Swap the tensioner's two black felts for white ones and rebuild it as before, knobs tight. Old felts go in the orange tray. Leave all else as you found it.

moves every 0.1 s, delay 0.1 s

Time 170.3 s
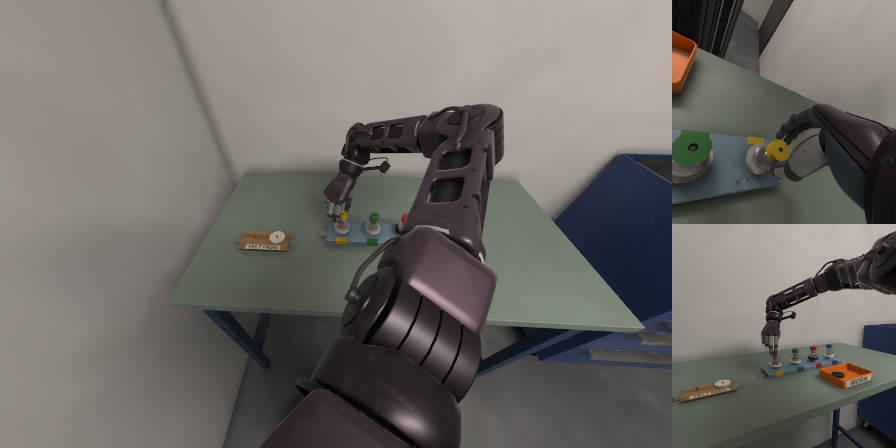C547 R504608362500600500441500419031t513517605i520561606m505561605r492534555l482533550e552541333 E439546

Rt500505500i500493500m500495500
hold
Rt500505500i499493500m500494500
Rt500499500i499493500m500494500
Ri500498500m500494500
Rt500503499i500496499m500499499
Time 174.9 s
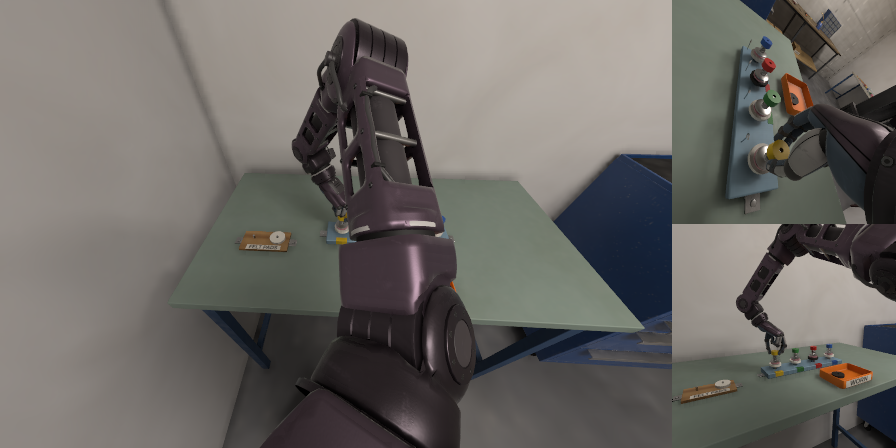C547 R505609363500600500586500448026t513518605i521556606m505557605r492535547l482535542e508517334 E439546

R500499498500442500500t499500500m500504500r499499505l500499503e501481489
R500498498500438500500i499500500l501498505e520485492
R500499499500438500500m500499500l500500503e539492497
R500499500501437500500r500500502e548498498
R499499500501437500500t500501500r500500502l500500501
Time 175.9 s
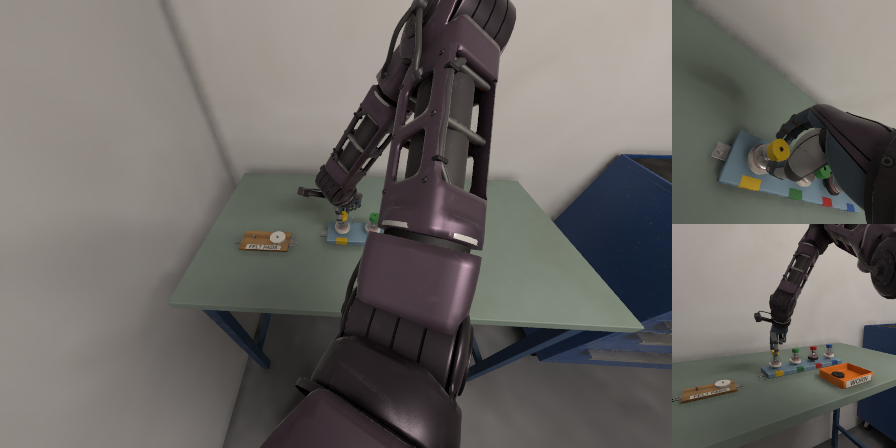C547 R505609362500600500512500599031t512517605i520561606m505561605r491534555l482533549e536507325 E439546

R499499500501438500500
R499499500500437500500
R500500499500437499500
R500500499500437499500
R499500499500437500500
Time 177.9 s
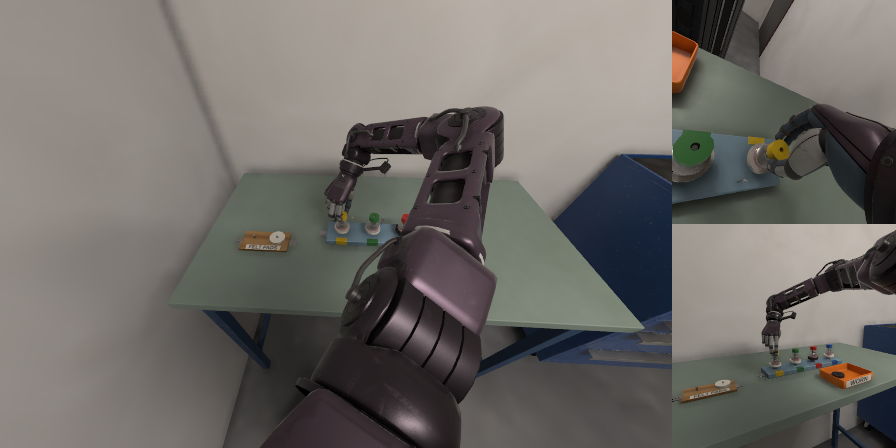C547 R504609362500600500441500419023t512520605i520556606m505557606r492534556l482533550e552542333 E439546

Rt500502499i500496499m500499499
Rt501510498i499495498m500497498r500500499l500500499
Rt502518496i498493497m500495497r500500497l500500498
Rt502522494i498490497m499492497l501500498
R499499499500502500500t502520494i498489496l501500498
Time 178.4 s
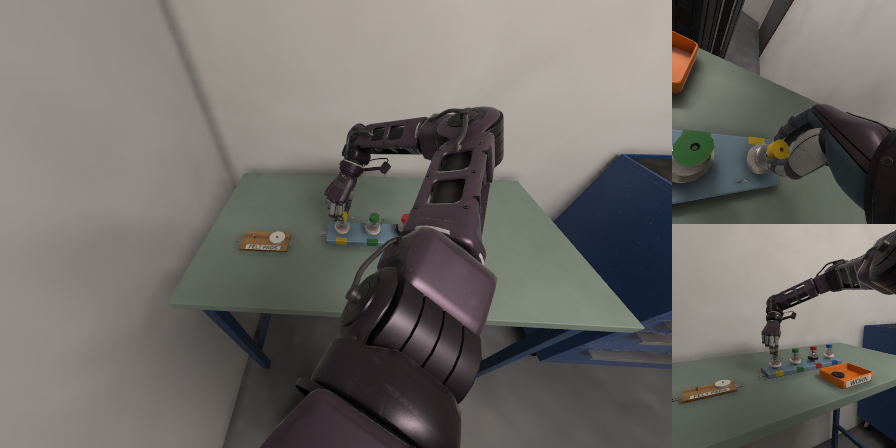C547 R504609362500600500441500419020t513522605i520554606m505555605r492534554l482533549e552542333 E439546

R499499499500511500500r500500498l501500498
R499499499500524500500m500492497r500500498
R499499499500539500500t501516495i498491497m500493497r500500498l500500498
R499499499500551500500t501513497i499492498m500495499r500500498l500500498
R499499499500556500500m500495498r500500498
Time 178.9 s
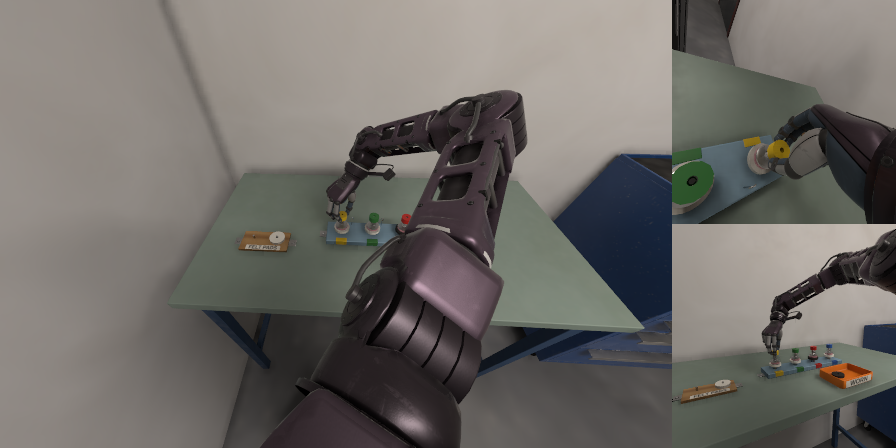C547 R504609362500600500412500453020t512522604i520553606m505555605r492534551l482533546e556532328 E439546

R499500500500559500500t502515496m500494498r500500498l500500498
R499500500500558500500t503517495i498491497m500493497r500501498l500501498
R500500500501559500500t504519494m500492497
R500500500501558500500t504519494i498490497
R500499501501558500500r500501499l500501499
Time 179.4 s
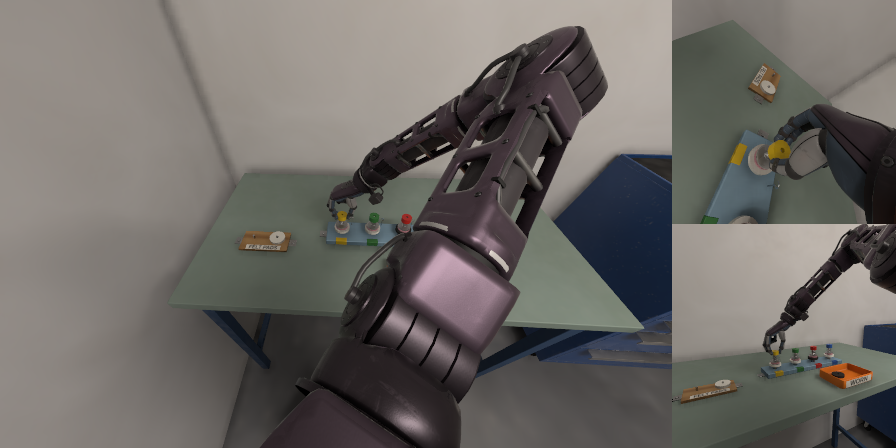C547 R504609362500600500411500546019t511523604i520554606m506556605r492534548l482534544e556516320 E439546

R500499501500558500500m499491497
R500500500500558500500
R500500500501558500500e460487511
R500500500501558500500r499501499l500501500
R500500500500558500500e458498515
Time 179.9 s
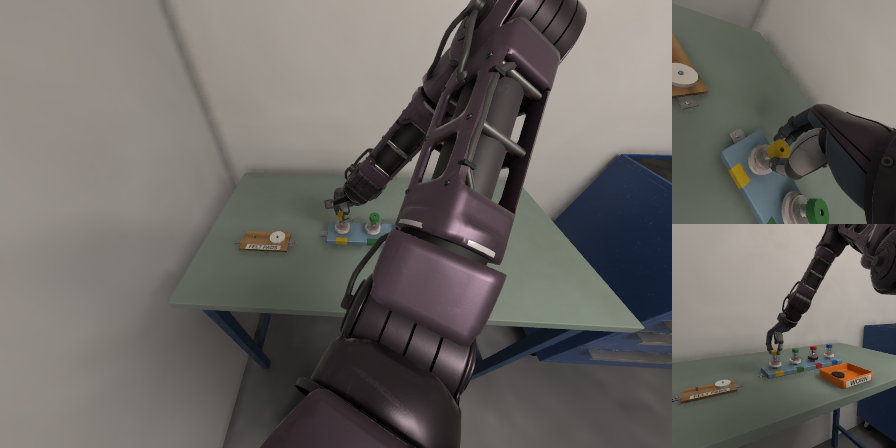C547 R504609363499600500486500599019t512523604i521554606m505555605r492535548l482535543e540507324 E439546

R501500500500558500500
R501500499500558499500e465506515
R501500499500559500500
R501500499499559500500e473512513
R501500498499558500500
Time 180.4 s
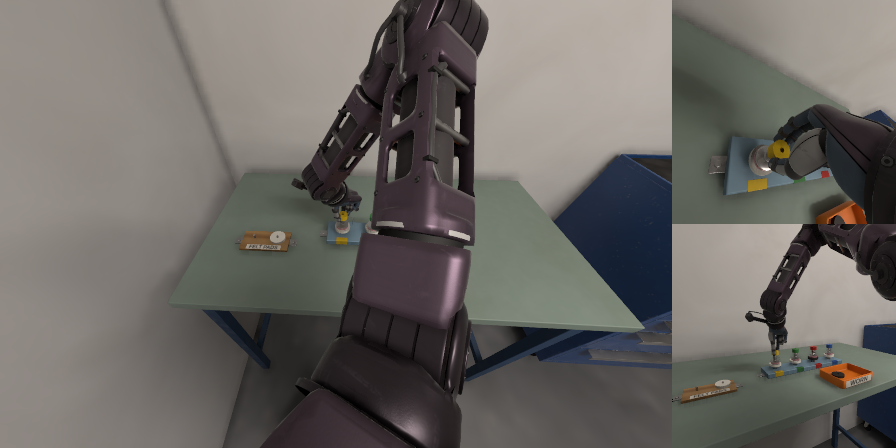C547 R505609363500600501573500568019t512522604i521553606m505555605r491536547l482535543e524511331 E439546

R501500498499558500500e472510509
R501500498499558500500e470508506
R501500497500559500500e466506504
R500500497500559501500e470508504
R500500498500558501500e481512506
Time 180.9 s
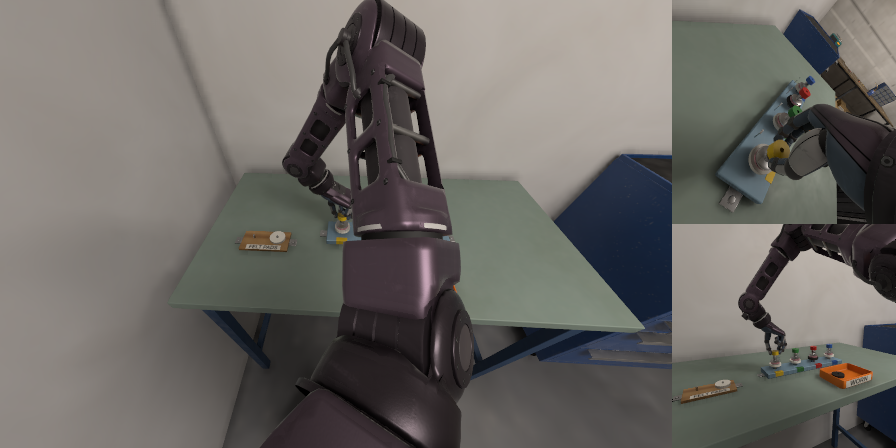C547 R505609363501600500598499478019t513522604i521553606m505554605r491536547l482535543e510515333 E439546

R500500498500554501500
R500500498500537501500
R500500499500517501500
hold
hold
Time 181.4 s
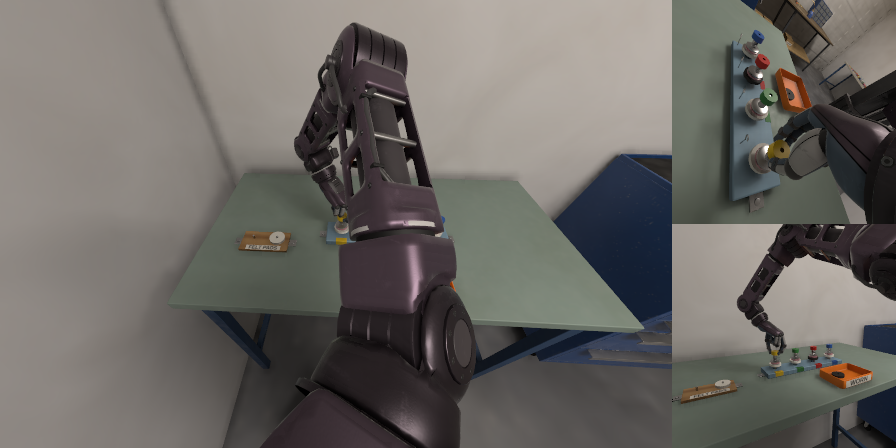C547 R505609363500600500574500432019t512522604i521553606m505555605r491536547l482535543e509519336 E439546

R499500498500496500500t502514496i498492497m500494498
R499500498500492500500t501505499i499497499m500498499
R499500498500483500500t500499500i500501500m500501500
R500500499500473500500t499497500i500503500m500503500
R500500499501458500500t499496500i500505500m500505500
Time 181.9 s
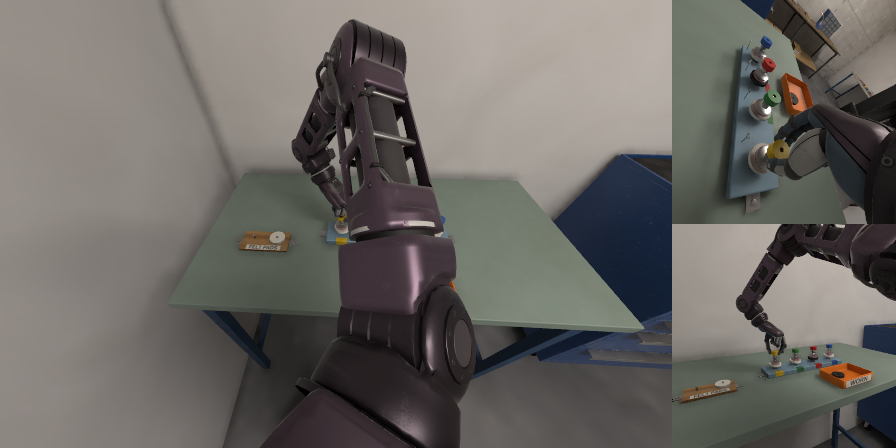C547 R505609362500600500585500448023t513519605i521555606m505556605r491536547l482535543e508517335 E439546

R500499499501446500500t499495500i500508499m500506500r500500503l501498502
R500499498500439500500t500498500i499506499m500504500r500499503l500499502e511483490
R500499498500437500500i499503500r500498506l500498505e533490495
R500499499500437500500t500501500l500499503e546496498
R500499501501437500500t500501500i500499500r500500503l500500501e544496496
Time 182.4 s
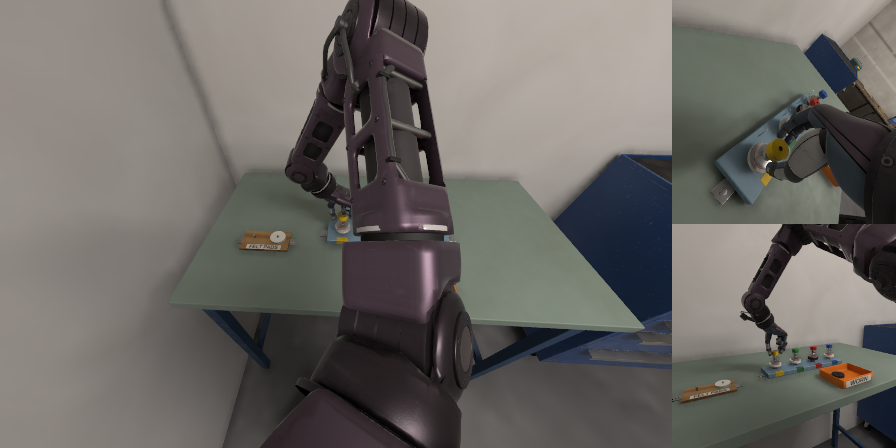C547 R505609362500600499592501540033t513516604i520562605m505561605r491534552l481533547e517511331 E439546

R499499501501437500500t500501500r500500502l501499502
R498499500501437500500
R499499499501437500500r500500502e534491486
R499499499501438500500
R500499499501437500500l500501501
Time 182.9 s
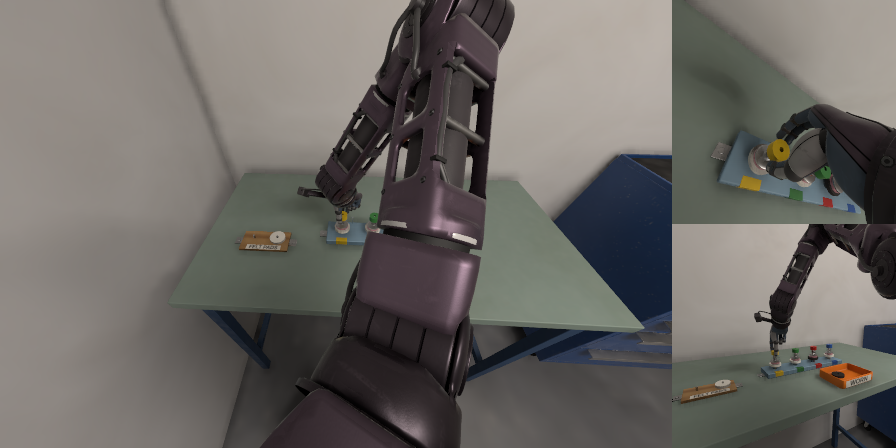C547 R505609363500600500512500599031t513517604i520561605m505561605r491534555l482532549e534507326 E439546

R499499499501438500500
R500499500501438500500
R500499499501438499500
R499500499500437499500
R499500499500436499500
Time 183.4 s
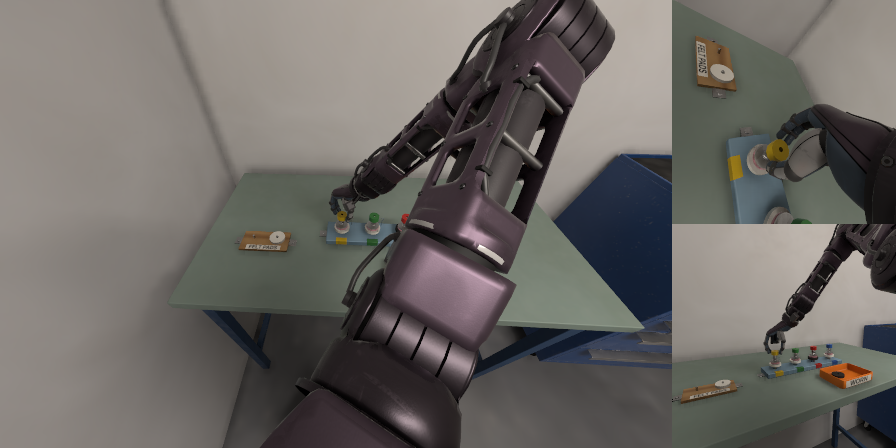C547 R504609363500600500421500561031t513517604i520561605m505561605r491534555l482533550e554514320 E439546

R499500499500437500500e522540508
R499500499500437500500
R499500498500437499500
R499499498500437499500
R498499498499437499500
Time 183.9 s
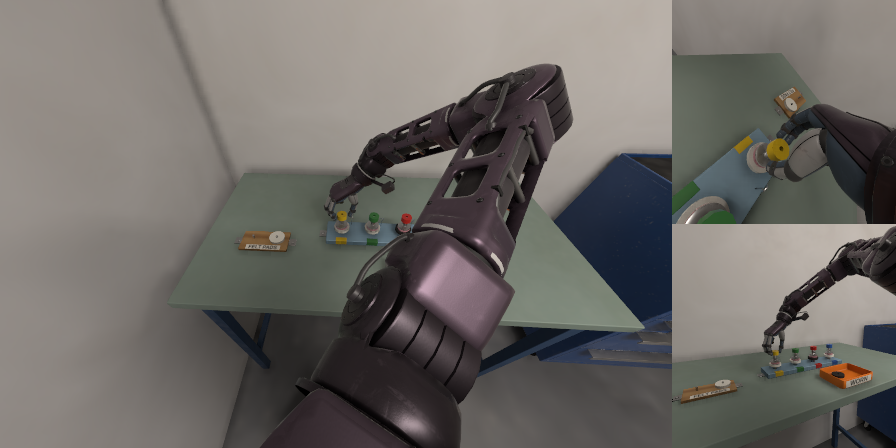C547 R504609363500600501407500462031t513517604i520561605m505561605r491534555l482533550e557531327 E439546

R499499498499442499500
R499500498499461499500
hold
R500499498500496500500
R500499498
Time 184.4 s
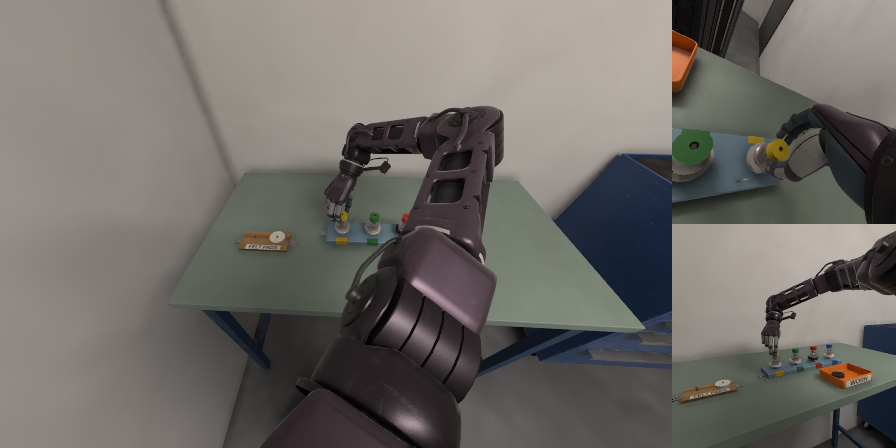C547 R504609362500600500441500419031t513517604i520561605m505561605r491534555l482533550e552541333 E439546

hold
hold
Rt500505500i500496500m500495500
hold
Rt500505500i500496500
Rt500499500i500496500m500495500
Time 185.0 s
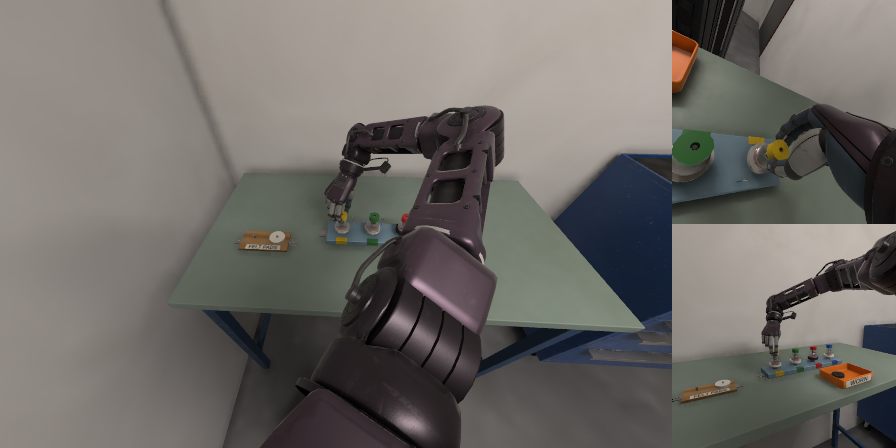C547 R504609362500600500441500419024t513520605i520557605m505557605r491534555l482533550e552541333 E439546

Rt500499500i500496500m500495500
Ri500496500m501500500
Ri500495500
Rt500506499i500499500m500497499
Rt501513497i499496498m499493498r500500498l501500498
Rt501512497i499496498
R499500499500506500500t501512497i499494498m500494498r500500498
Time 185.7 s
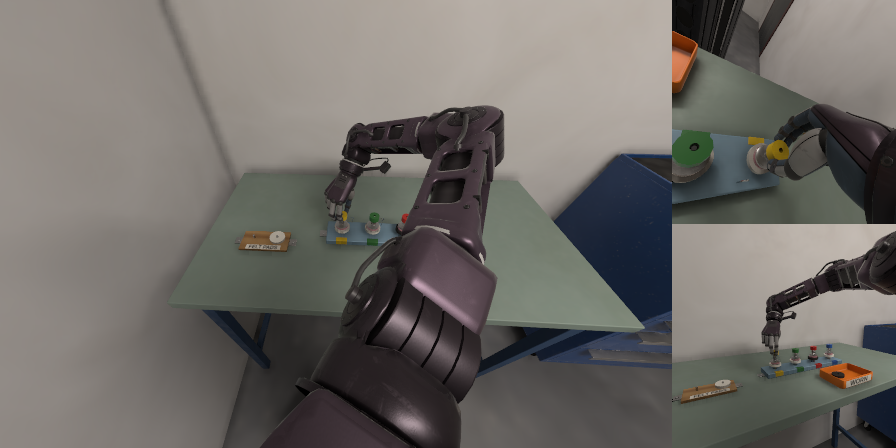C547 R504609362500600500441500419021t513521604i520554605m505554605r491534554l482533549e552541333 E439546

R499499499500517500500t501512497r500500498l501500498
R499499499500532500500r500500498
R499499499500545500500m500493497r500500498l500500498
R500499499500554500500r500500498l500500498
R500500499500558500500
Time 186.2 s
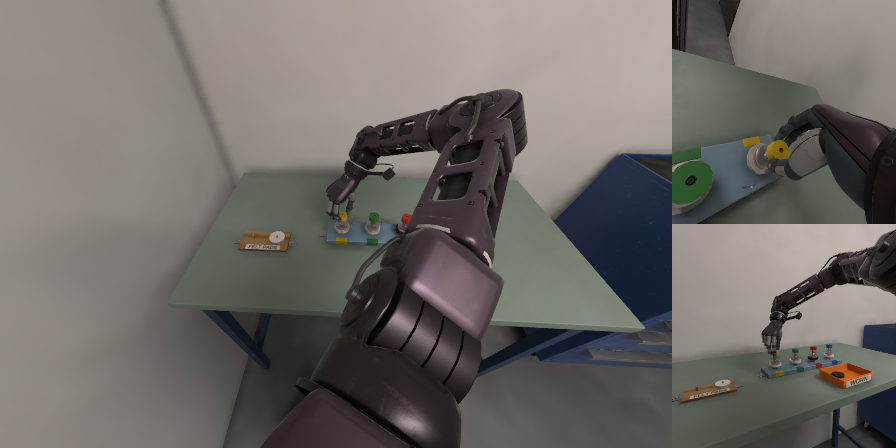C547 R504609362500600500412500453021t512521604i520554605m506554605r491534552l482533546e557530327 E439546

R500500500500559500500t501514496i499494498r500500498l500501498
R500500500500558500500t502516496i499493498m499492497r500500498
R500499500500558500500t503517495m499491496
R500499500500558500500m499490496r500501498l500501499
R500499500500559500500
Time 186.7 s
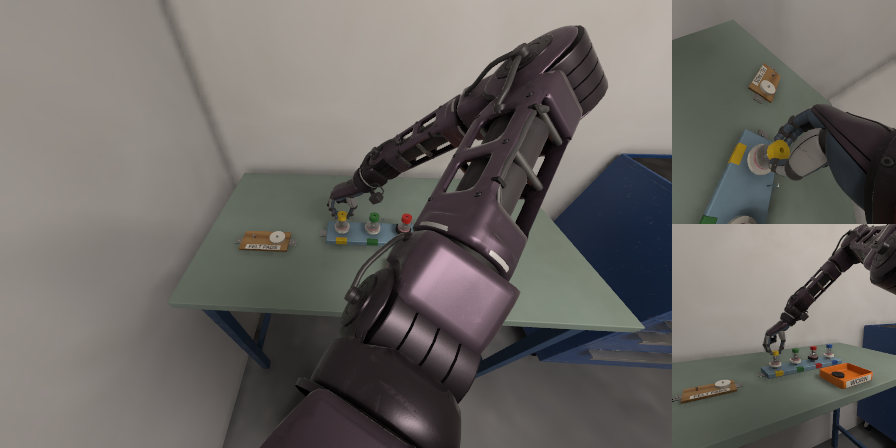C547 R504609362500600499411500546020t512522604i521554605m505555605r492534549l482534544e555515320 E439546

R500500499501558500500i498492497l500501499
R500500499501558500500e460483510
R500500499500557500500
R500500499500558500500t501516496r500501499
R500500499500558500500e461501515
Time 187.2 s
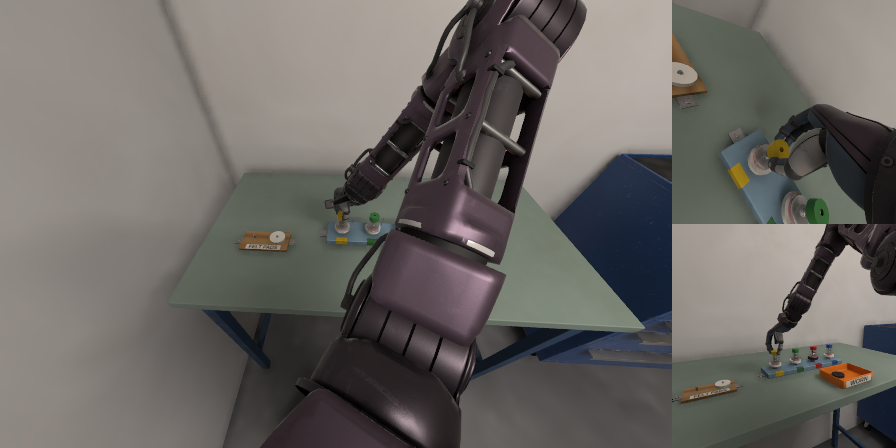C547 R505609363499600500486500599020t513522604i520554605m505555605r492535548l482535543e538507324 E439546

R501500499500559500500
R501500499500558500500e466508515
R501500498499559500500
R500500498499559500500
R501500498499559500500e476514511
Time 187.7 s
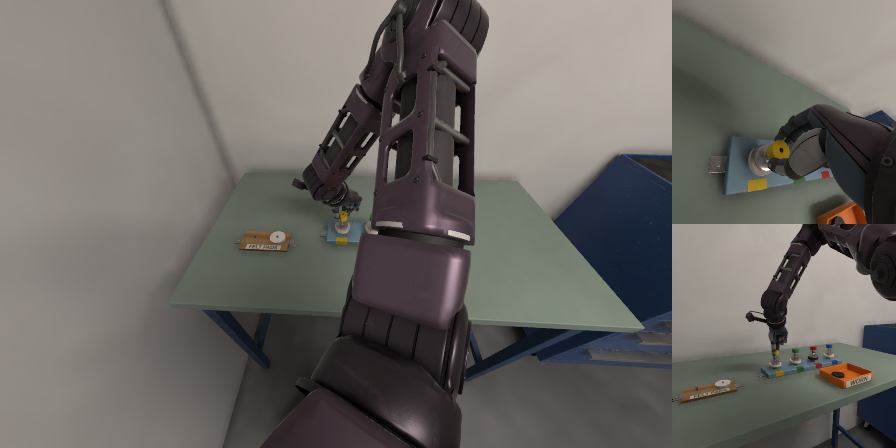C547 R505609363500600500573500568020t513521604i520554605m505554605r492536547l482535543e523511331 E439546

R501500497499559500500e471510508
R500500497500558500500e467507505
R500500497500557500500e468508504
R500500498500557500500e473510504
R499500498500558501500
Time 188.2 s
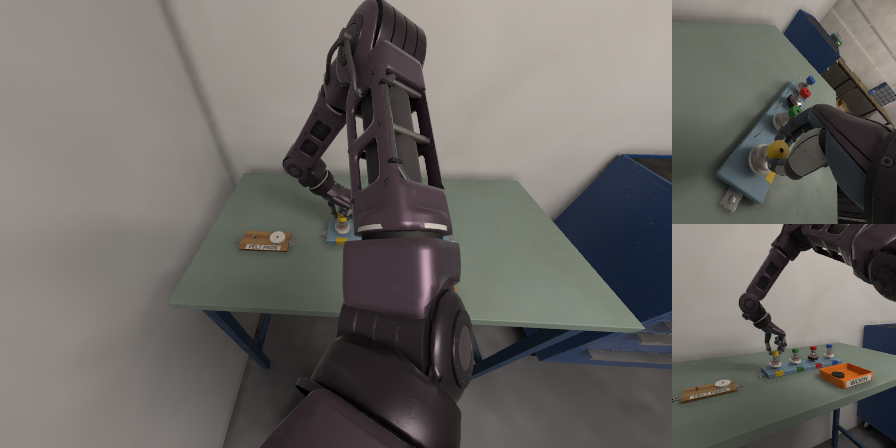C547 R505609363500600500598500479020t513521605i520553604m505554605r492536547l482535543e509515333 E439546

R499500498500547501500e500515508
R499500498500526501500
hold
hold
hold
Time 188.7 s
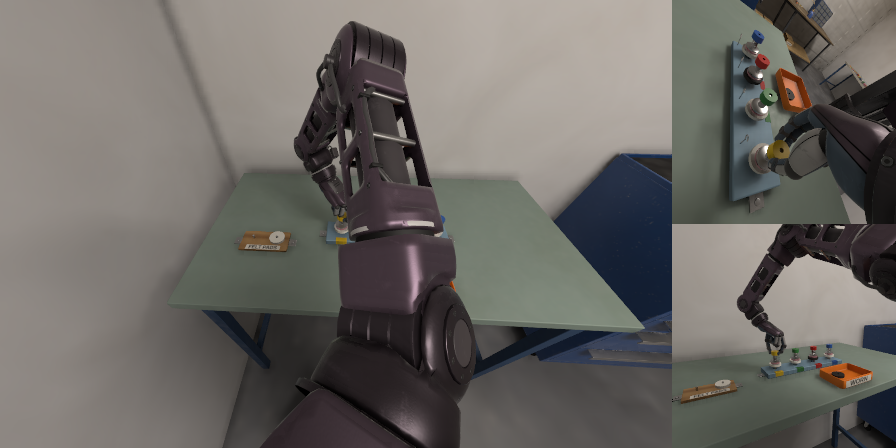C547 R505609363500600500574500433020t513521604i520553604m505554605r492536547l482535543e509519335 E439546

R499500499500497500500t500509498i499497499m500495498
R499500499500492500500t499500500i500499500m500499500
R499500498500483500500t500498500i500502500m500502500
R499500498500472500500t500496500i500504500m500504500
R500500499500458500500t500496500i500504500m500504500
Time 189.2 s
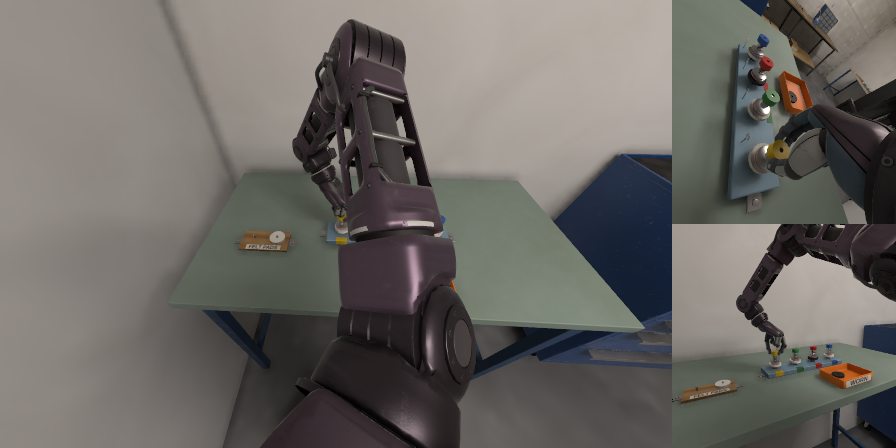C547 R505609362500600500583500444024t513519605i520555605m505555605r492536547l482535543e508517334 E439546

R500499499500446500500t500497500
R501499499500440500500t500499500m500503500r500500501l500500501e512483491
R500498498500439500500i500502500r500497503l500500503e533491496
R500499499500439500500t500501500r500498505l500499503e548498500
R500499500501437500500m500501500r500499503l501498505
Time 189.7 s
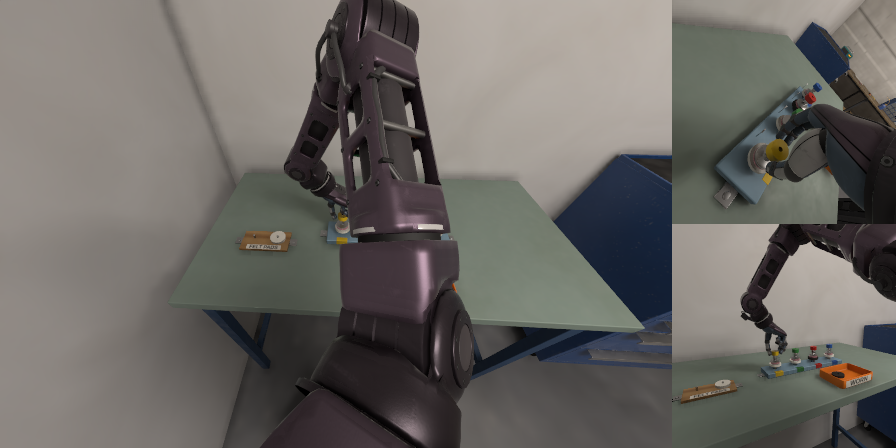C547 R505609362500600499596501529031t513516605i520559605m505560605r492534549l481535544e517511331 E439546

R499499500501438500500r500500502l500499503e538494492
R499499499501438500500r500500502e543496489
R498499500501438500500l500500501
R499500500501438500500i500501501r500500502
R499499500501438500500r500500502
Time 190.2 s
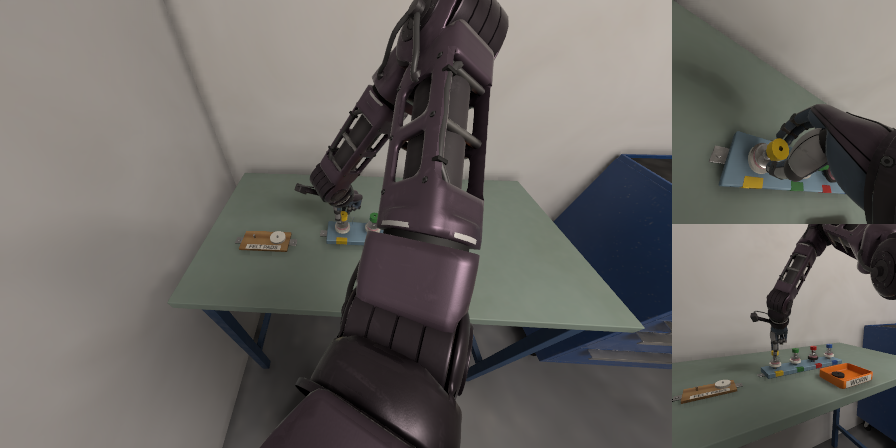C547 R505609363500600499525501597031t513517605i520560605m505561605r492534553l482534548e536508326 E439546

R499499499501438500500l500500501
R500499499501438500500r500500502
R500500499501437500500
R500500499500437500500l501499501
R500500499500438499500
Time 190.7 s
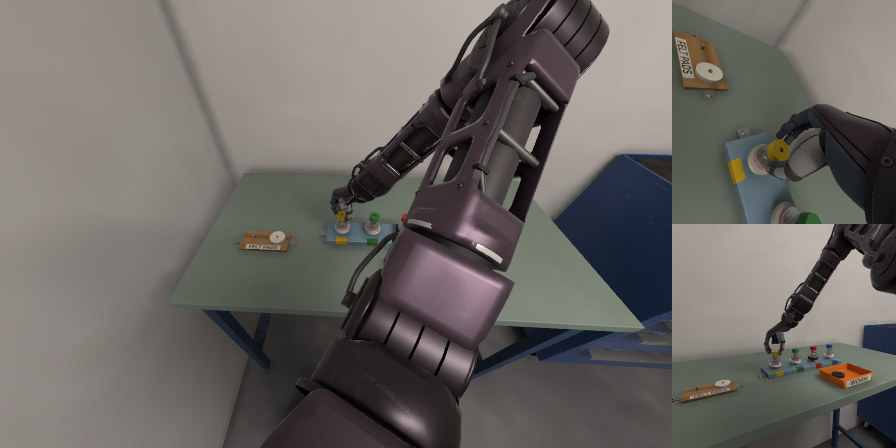C547 R504609363499600500430499571031t513517605i520561606m505561605r492534555l482533549e554514320 E439546

R499499499500438499500e520534507
R499499499500438499500
R499500499500438499500
R499500498500438500500
R498499498499438500500
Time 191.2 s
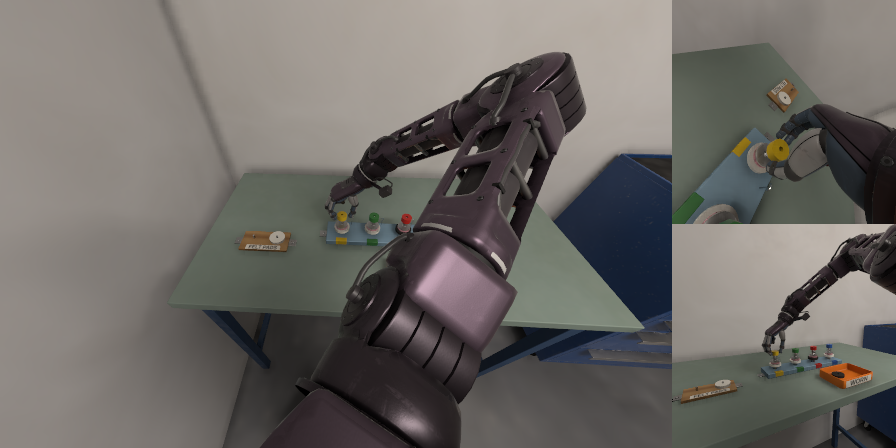C547 R504609363500600501403500477031t513517605i520561606m505561605r492534556l482533550e558530327 E439546

R499499498499442499500
R499500498499461499500
R500500498
hold
R500499498
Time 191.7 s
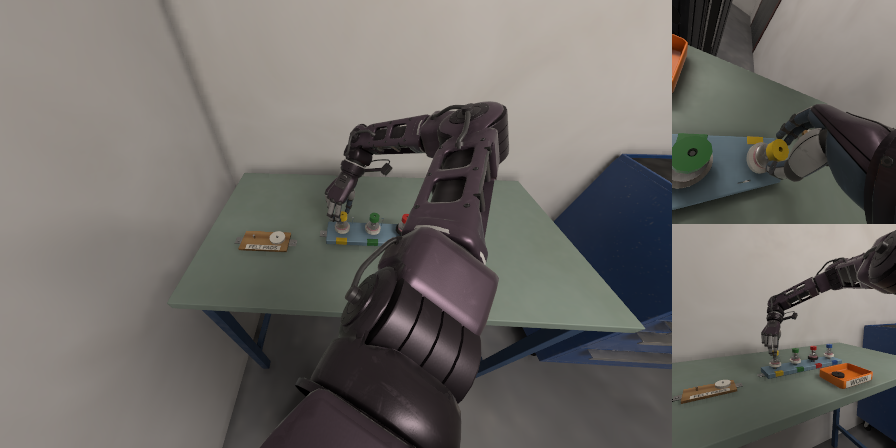C547 R504609362500600500437500423031t513517605i520561606m505561605r492534556l482532550e553540333 E439546

R499499498500500500500
R499500499t500506500i500493500m500495500
hold
Ri500493499
Rt500500499i500493499m500495500
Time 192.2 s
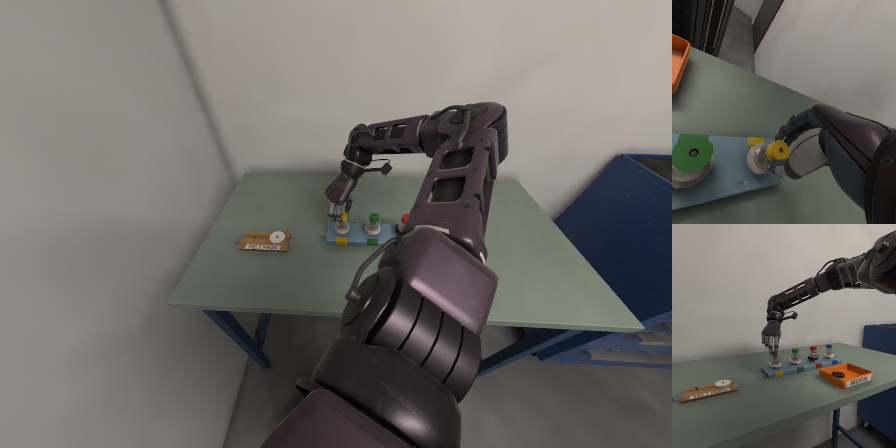C547 R504609362500600500437500423023t513520605i520555606m505556605r492534556l482532550e552540333 E439546

Ri500498499m500495500
Rt500502500m501500500
Rt501510498i499497499m500499499r500500499l500500499
Rt501517497i499494499m500496498r500500497l500500498
Rt501515496
Ri499493498m500494498l501500498
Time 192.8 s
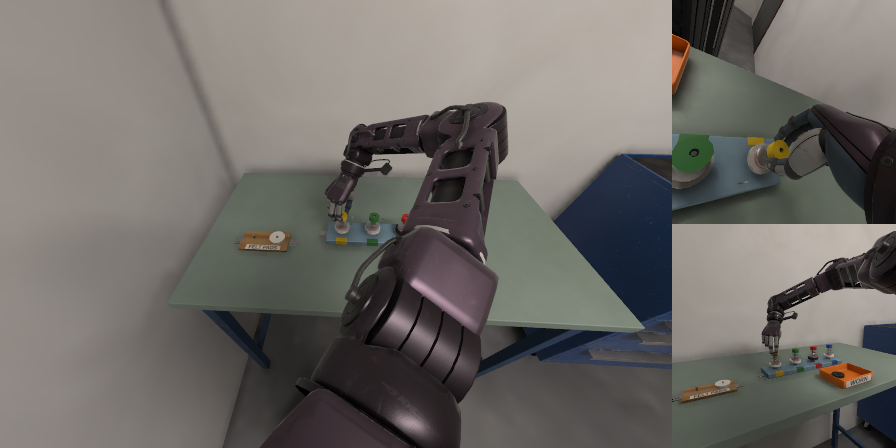C547 R504609362500600500437500423020t513522604i520554606m505555605r492533554l482533549e552540333 E439546

R499499499500506500500t500514496i499492497r500500498l501500498
R499499499500517500500r500500498
R499499499500533500500r500500498l500500498
R499499499500548500500t502515496i498493498m499493497r500500498l500500498
R499499499500559500500r500500498
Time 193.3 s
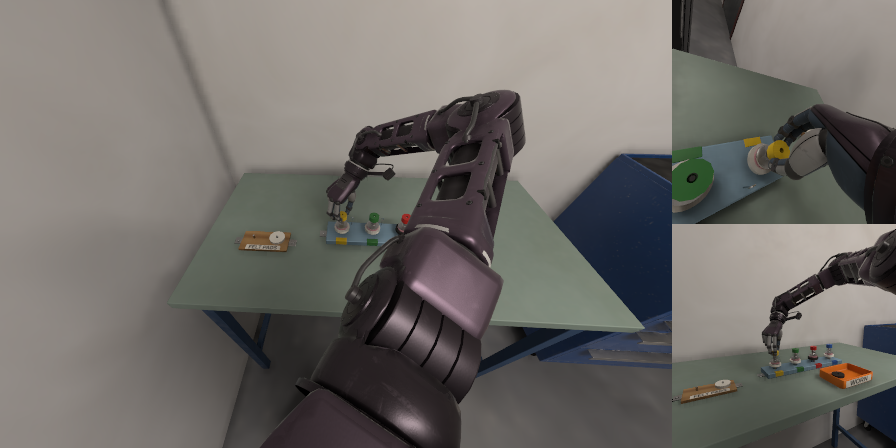C547 R504609362500600500413500451020t512522604i521553605m506555605r492533551l482533546e556532329 E439546

R499499500500563500500t503516496r500500498l500501498
R500499500500563500500t503518495i498492498m500492497r500501498
R500499500501563500500t504519495
R500499500501563500500i499491497l500501499
R499499500500563500500t503517495i499490497m499491496r499501499
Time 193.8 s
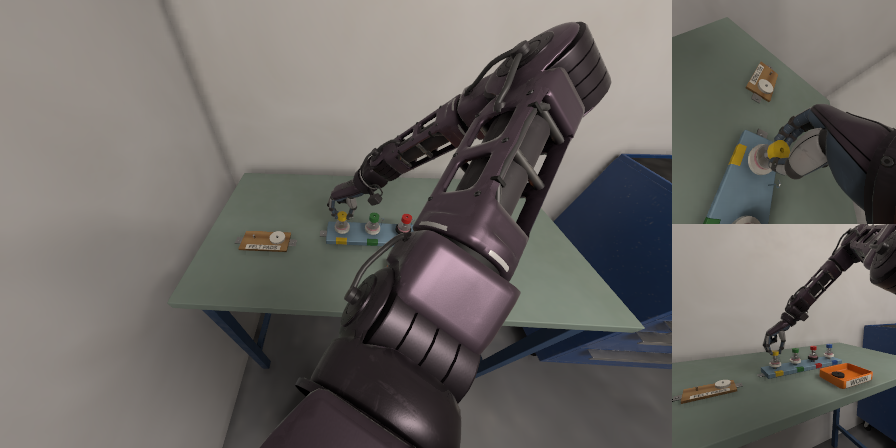C547 R504609362500600500414500550019t512523604i520554606m506556605r492534548l482534544e556515320 E439546

R499499500500563500500m499490496e462475506
R499500500500564500500
R500500500501563500500
R500500500500563499500e457497516
R501500500500563499500r500501499l500501499e457501517
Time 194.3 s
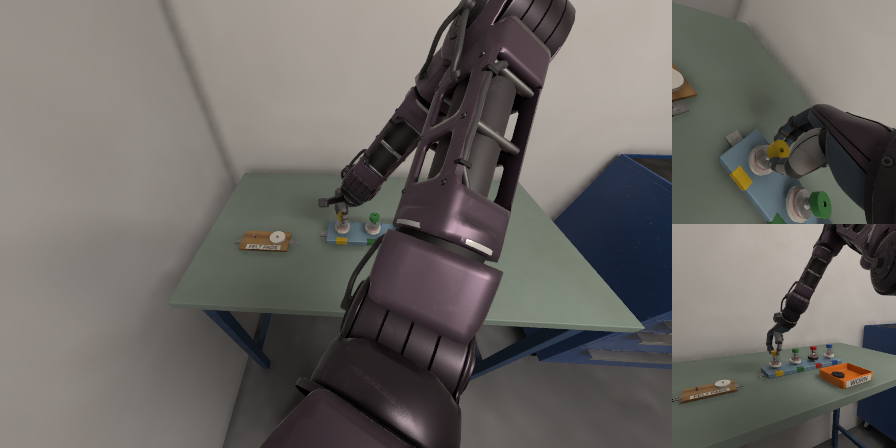C547 R504609363499600500500500600019t513523604i521554605m505555605r491535548l482534543e538508325 E439546

R501500499500563499500
R501500499500563500500e468511516
R501500498500563500500
R501500498499564500500e471513512
R501500497499564500500e469511509
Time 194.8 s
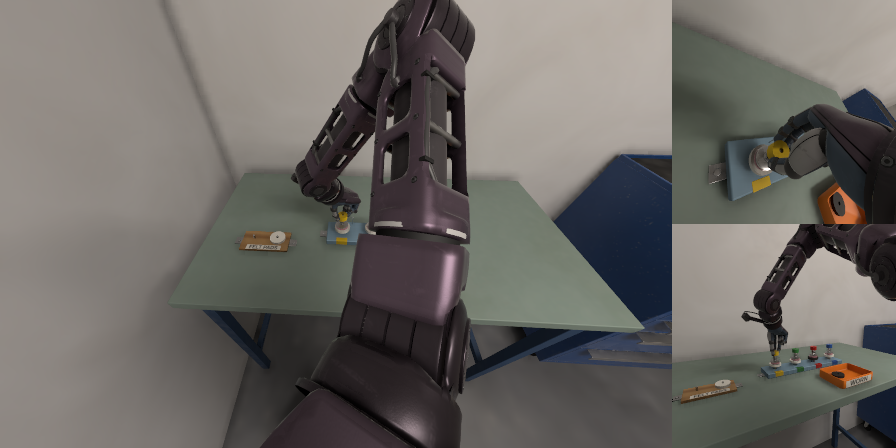C547 R505609363500600500586500551019t512522604i521553605m505555605r491536547l482535542e522513332 E439546

R501500497499564501500e466508506
R501500497500563500500e467508505
R500500497500550501500t505518494r500501500e475508504
R499500497500529501500
R499500497500510501500t508518495
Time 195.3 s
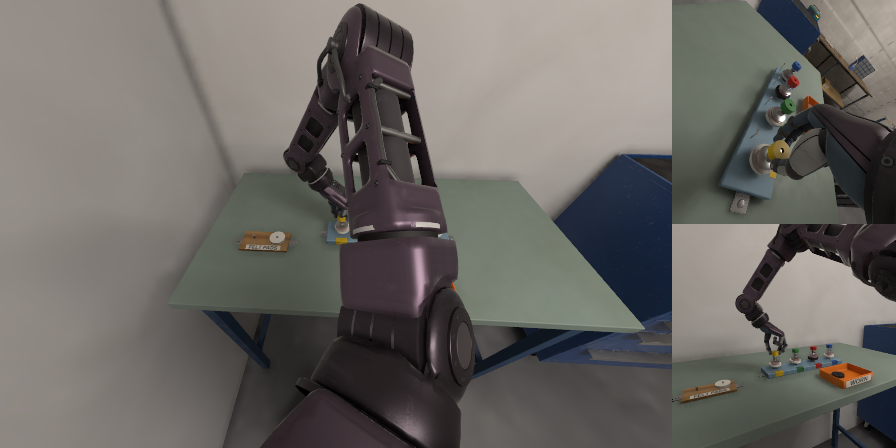C547 R505609363500600500595500467019t509523604i521552605m505556605r491536547l482535542e509515333 E439546

hold
hold
R500499497t507513497i498494498m500492497
Rt502504499i499498499m500497499
R500498497t500499500i500501500m500501500
R500497497t499497500i500503500m500503500
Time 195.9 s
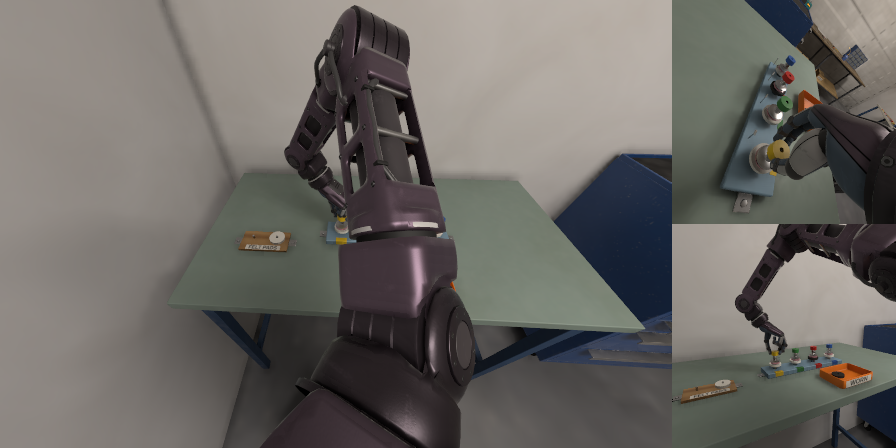C547 R505609362500600500594500466021t510522604i522554605m505557605r491536547l482535542e509515333 E439546

R500491498t499495500i500504500m500505500
R501485499500501500500t501492500i499510500m500508500r500498502l500499503
R506481499500505500500t502495500i499509499m500505500r500499503e503488493
R513480499500510500500t503497500i498506500m500502500r500498506l501498505e503487492
R524483498500514500500i498501500r500499504l500499502e510489493
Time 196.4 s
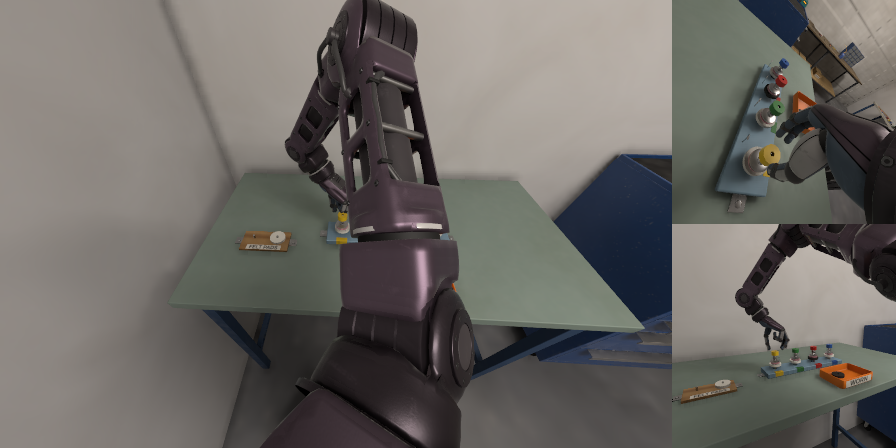C547 R507603362500600500592500460037t511515604i521565605m505564605r492535550l482534546e510511331 E439546

R533488498500517500500l501498503
R539494497500518500500r500500502l501499502
R541498497500519500500i500499500l501499502e520500500
R541500497500519500500r500500502e514500500
R540500497500519499500r500500502l500500501e515502500
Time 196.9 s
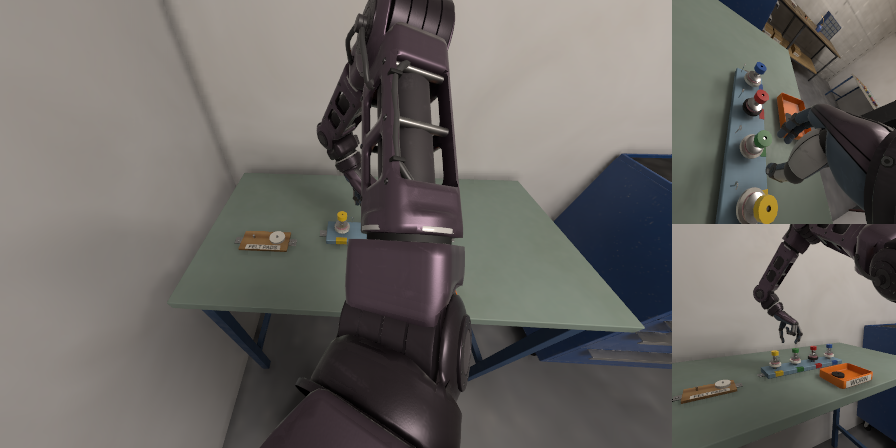C547 R524600361499600500576500435036t512515604i520564605m505564605r492534554l482532549e519509330 E439546

R540499497500519499500e520504501
R540500497500519499500e523506501
R541500497500519500500e523507501
R539501497500519500500
R532503497500516500500
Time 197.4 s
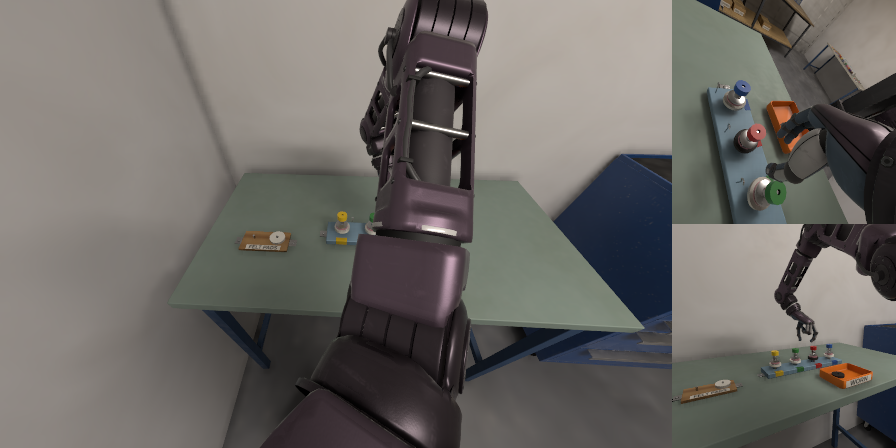C547 R543600360499600500552500414036t512515604i520564605m505564605r492534555l482532550e529512330 E439546

R523504498500512499500
R512503498500506499500
R504501499
hold
hold
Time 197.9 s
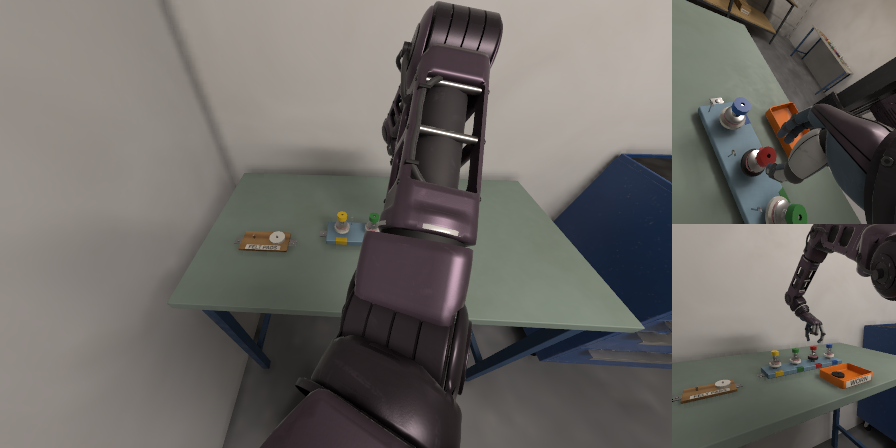C547 R550601360500600500542500409036t512515604i520564605m505564605r492534555l482532550e533514331 E439546

R499508499500502500500t501503500i500498500m500498500
R500517499500503500500t501509499i500495499m500496499r500500499l500501499
R500521499500504500500t501504500i500498500m500498500r500500499l500501500
R499519499500504500500t500499500i500501500m500500501r500500501l500500501
R499511499m500501501r500500501
Ri500501500m500501500
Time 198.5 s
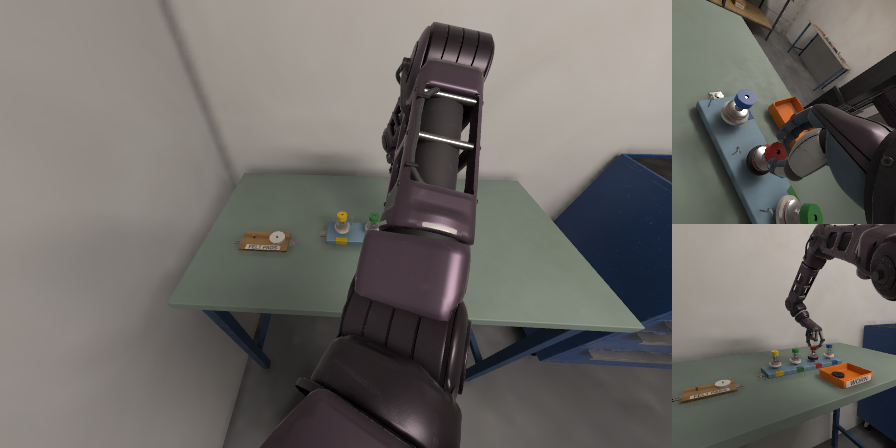C547 R550609360500600499537500407030t513519604i520562605m505562606r492534555l482533550e534520333 E439546

hold
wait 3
R499499500
hold
hold
R500499499
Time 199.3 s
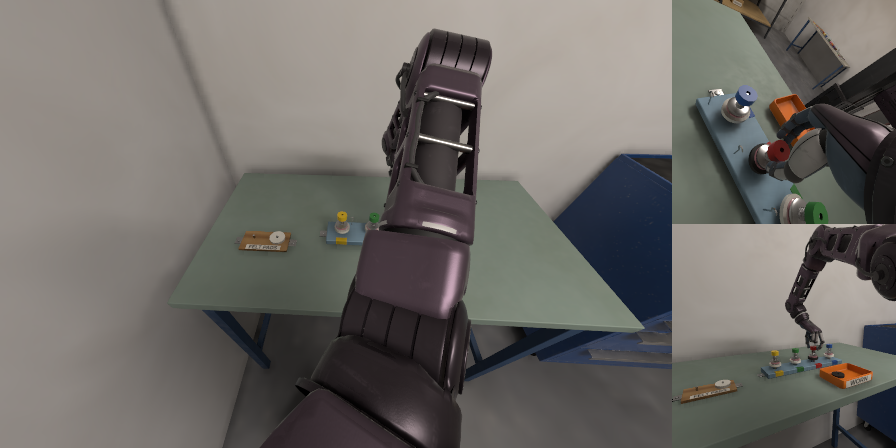C547 R550609360500600500537500407033t513517604i520562605m505562605r492534556l482532550e534520333 E439546

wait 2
Rt500504500i500495500m500495500
hold
Rt500504500i500495500m500495500
Rt500503500i500495500m500495500
Rt500503500i500495500m500495500
Rt500501500i500495500m500499500
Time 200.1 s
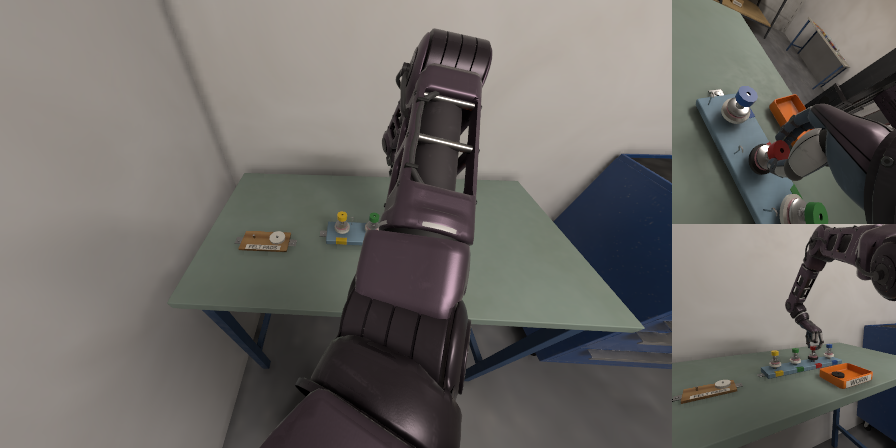C547 R550609360500600500537500407023t513521604i520556605m505557606r492534556l482532550e534520333 E439546

Rt500504499i500498499m500497498
Rt501515496i499494498m500492497r500500498l500501498
Rt503525491i498489496m499487494l501500498
Rt503528489i498487495m499485493r500500497
R499500499500494500500i498486495m499484493l501500498
R499499499500483500500r500500498
